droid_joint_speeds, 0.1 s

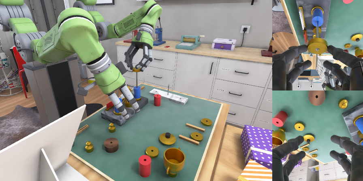R joints 6 -8 52 66 64 -120 -107, 556 -153 159, 23 36 -90, -84 54 0, 53, tips 19 -35 147, 18 35 147, -18 34 146, -18 -35 147. L joints 0 -28 70 72 90 -142 -111, 440 63 209, 1 -54 -84, 100 1 1, 38, tips 18 26 147, 18 -28 147, -18 -20 146, -18 21 146. Torso joints 828. Base. Camera 820 -488 424, -51 74 -45, 83 56 -1

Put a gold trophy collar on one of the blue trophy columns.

[0.00, 0.00, 0.00, 0.00, 0.00, 0.00, 0.00, 0.57, 0.000, 0.000, 0.000, 0.000, 0.000, 0.000, 0.000, 0.000, 0.000, 0.000, 0.000, 0.000, 0.00, 0.11, -0.46, 0.13, -0.31, 0.36, -0.40, 0.82, 0.000, 0.000, 0.000, 0.000, 0.000, 0.000, 0.000, 0.000, 0.000, 0.000, 0.000, 0.000, 0.000, 0.000, 0.000, 0.00]
